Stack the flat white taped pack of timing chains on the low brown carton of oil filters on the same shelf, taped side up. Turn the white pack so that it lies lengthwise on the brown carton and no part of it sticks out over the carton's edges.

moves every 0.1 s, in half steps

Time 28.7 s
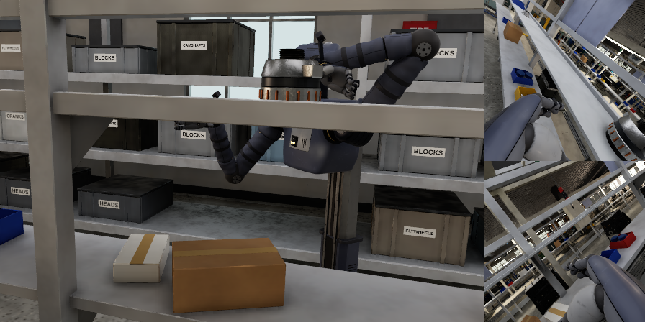C511 R455542637522517404406479474096t515488623i521606624m504606625r487607622l472604602e490607728 L556504549454530417412496547096t515512623i521394624m504394625r487393622l472396602e627475578

hold
Lt500501499i500498499
Lt500508497i500491496m500495498r500498499
Lt499515492i500484491m500490494r500492495l499495497
Lt501520487i500479485m500482487r500485490l499489492
Lt501517487i500484488m500482486r500483488l498483485
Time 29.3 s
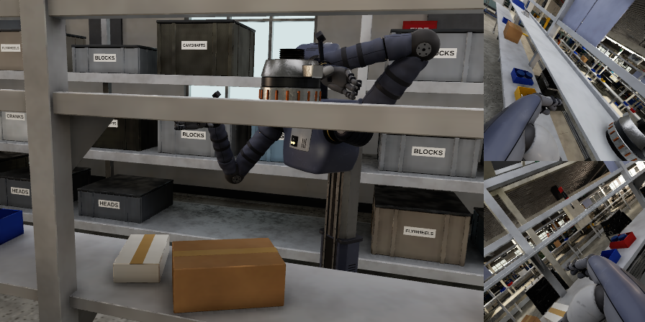C511 R455542637522517404406479474096t515488623i521606624m504606625r487607622l472604602e490607728 L556504549454530417412496547096t515526616i521380617m504383619r487385616l471390599e627475578

Lt500510491i500490490l499487488
Lm500493495r500492494
Lt499501498i500498497r500494495l499496495
Lt500500499l499497496
L505510496505498502500
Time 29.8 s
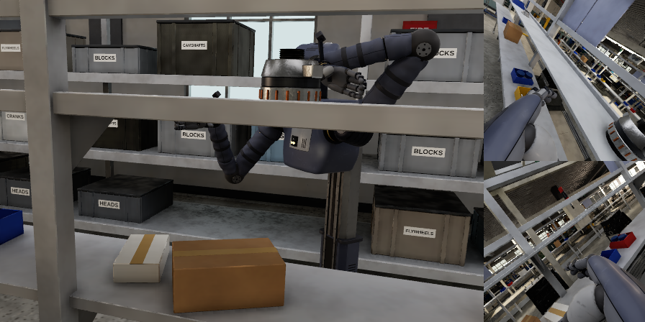C511 R455542637522517404406479474096t515488623i521606624m504606625r487607622l472604602e490607728 L556504549454530417412496547096t515536607i521371607m504370608r487369605l470377586e627475578

L513526488514492503500
L521544478526488505500
L527562470536484509500
L529574469542482513500e523530478
L528580474547480515500e526528485
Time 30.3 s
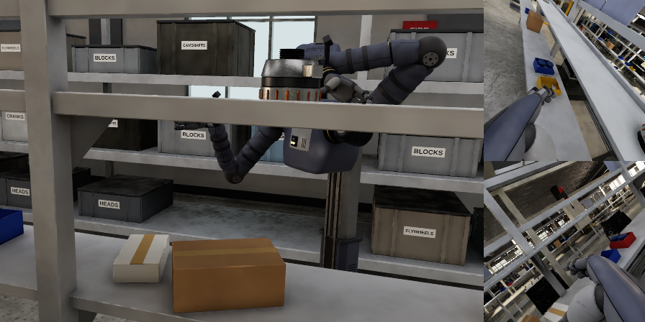C511 R455542637522517404406479474096t515488623i521606624m504606625r487607622l472604602e490607728 L561518544460548422408479534096t515536606i521371607m504369608r487369604l470377586e631481571

L526580485548478517500e528528489
L521580494548480517500e525538477
L514578497549480519500e523538478
L506576500549482521500e521534483
L500574504548482522500e520540475
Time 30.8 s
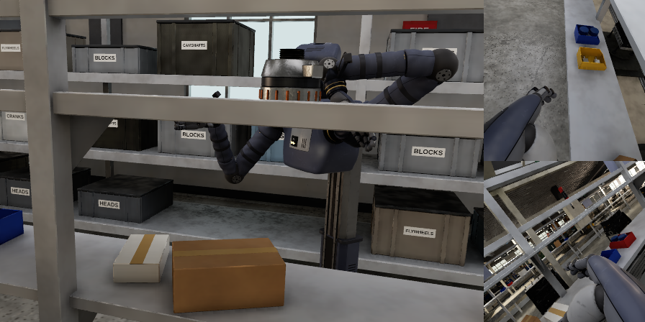C511 R455542637522517404406479474096t515488623i521606624m504606625r487607622l472604602e490607728 L566538542463571440410457504096t515536606i521371607m504369608r487369604l470377586e638491566

L493570509548482522500e516552464
L486566512548484522500
L480562515546484524500
L472558516545484525500
L466554518545484527500
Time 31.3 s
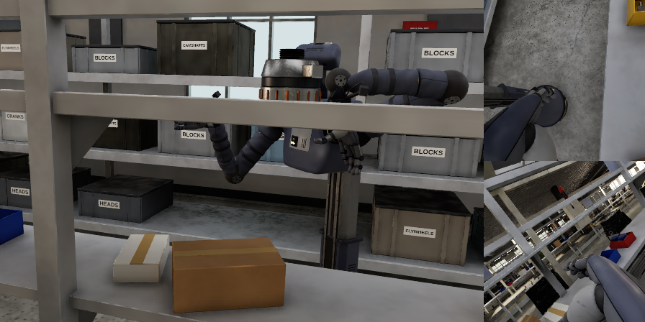C511 R455542637522517404406479474096t515488623i521606624m504606625r487607622l472604602e490607728 L562557546453582468423444468096t515536606i521371607m504369608r487369604l470377586e641506557

L458550519547486526500
L452546519545486527500
L445544518544484528500
L440540516544484530500
L432538514544484530500
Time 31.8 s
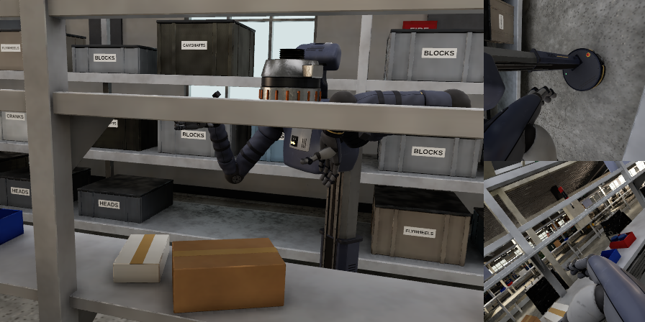C511 R455542637522517404406479474096t515488623i521606624m504606625r487607622l472604602e490607728 L547571553434575497447450432096t515536606i521371607m504369608r487369604l470377586e640519550

L425534511542484530500
L418532509541482531500
L411530508541480533500
L405530504539478534500
L399528502537476533500
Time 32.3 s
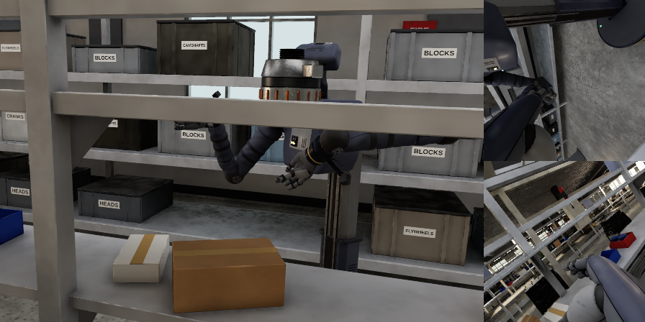C511 R455542637522517404406479474096t515488623i521606624m504606625r487607622l472604602e490607728 L523579555414551508474470408096t515536606i521371607m504369608r487369604l470377586e632533541

L394526500536474531500
L391522497534472531500
L387520494532468530500
L387520492531464529500
L387516487529460525500
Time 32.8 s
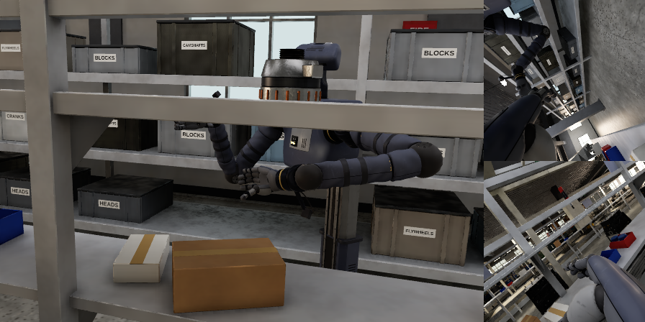C511 R455542637522517404406479474096t515488623i521606624m504606625r487607622l472604602e490607728 L493584554403525494506499400096t515536606i521371607m504369608r487369604l470377586e617555535

L389514482527456519500
L394512478528454515500
L399512474525452509500
L405512473525450503500
L413510472527450498500
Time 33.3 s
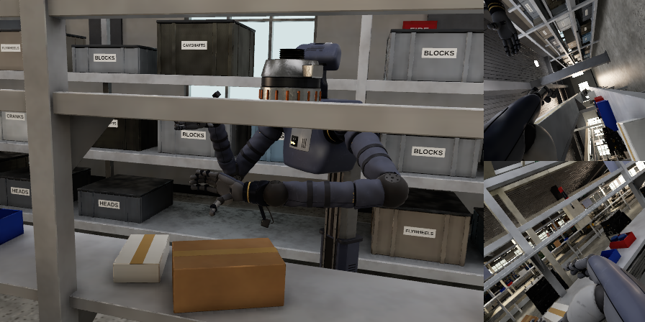C511 R455542637522517404406479474096t515488623i521606624m504606625r487607622l472604602e490607728 L468588547409521463541523412096t515536606i521371607m504369608r487369604l470377586e597576538

L422512471527452491500e417518508
L430514470526454485500e415502504
L439516471524456480500
L444518473525456477500
L449516475524458473500
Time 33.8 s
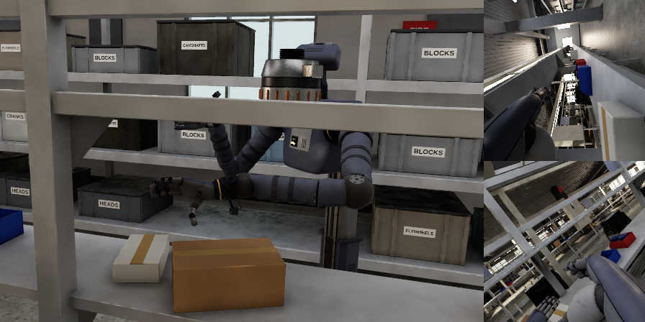C511 R455542637522517404406479475096t515488623i521606624m504606625r487607622l472604602e490607728 L448595538440546435580532449096t515536606i521371607m504369608r487369604l470377586e574577540

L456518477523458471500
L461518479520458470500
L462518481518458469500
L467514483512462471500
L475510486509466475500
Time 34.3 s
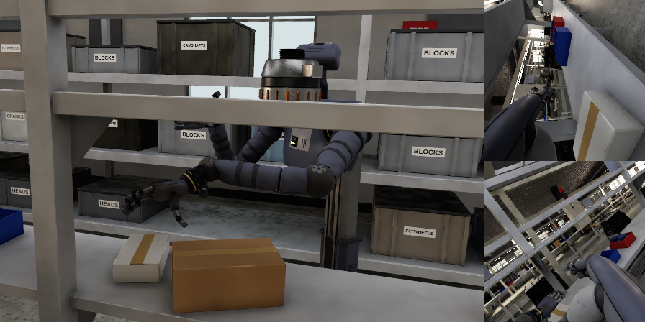C511 R455542637522517404406479475096t515488623i521606624m504606625r487607622l472604602e490607728 L439601533479568430598514484096t515536606i521371607m504369608r487369604l470377586e549572548

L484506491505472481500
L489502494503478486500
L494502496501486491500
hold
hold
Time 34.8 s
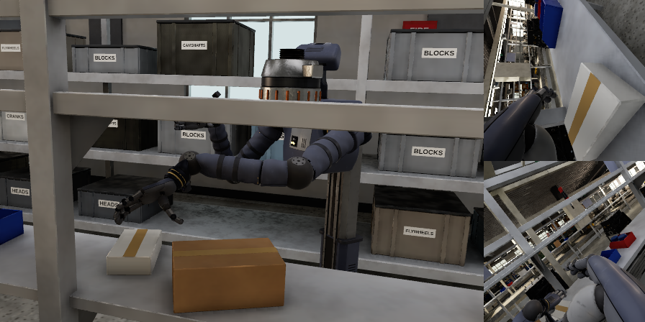C511 R455542637522517404406479474096t515488623i521606624m504606625r487607622l472604602e490607728 L437603531504572431600499505096t515536606i521371607m504369608r487369604l470377586e538569555

hold
L499500503
L490500517
L478504537498500501500
L467510552
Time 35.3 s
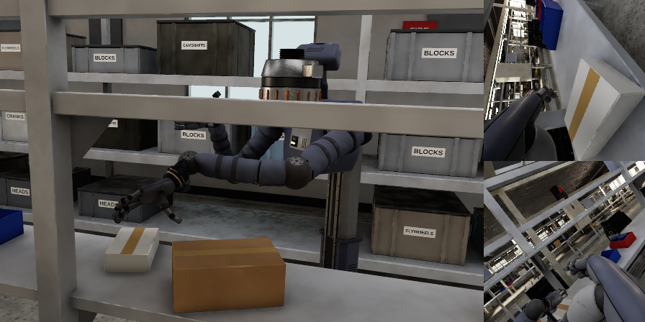C511 R455542637522517404406479474096t515488623i521606624m504606625r487607622l472604602e490607728 L434603534503572430600500505096t515536606i521371607m504369608r487369604l470377586e536569557

L466520555498498501500
L471538535
L478554511498500501500
L489552489498500501500
L497542482e496506510
